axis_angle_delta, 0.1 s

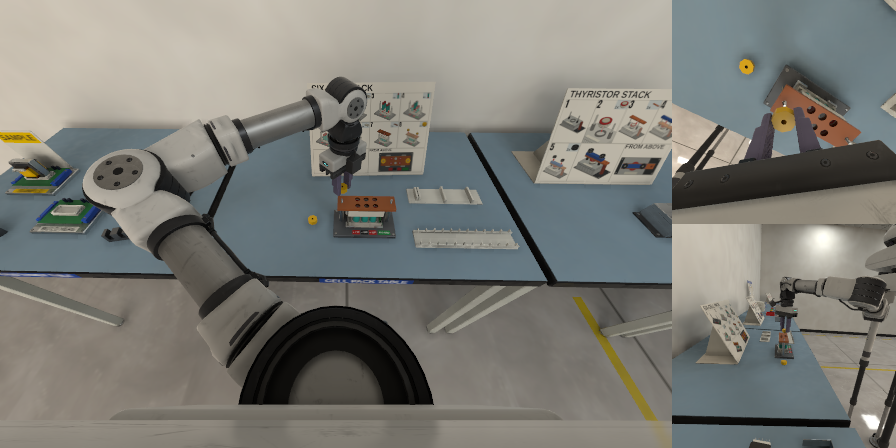R 693 -17 976, 0 0 -100, 70 -72 0, 27. Base. Head 0 53. Camera 244 0 1409, 60 0 -80, 0 -100 0

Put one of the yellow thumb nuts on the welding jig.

position: 0.0 0.0 -0.3; rotation: 0.41 0.02 -0.91 0.2; gripper: 0.0
base: 0.0 0.0 0.0
head: 0.0 -0.1
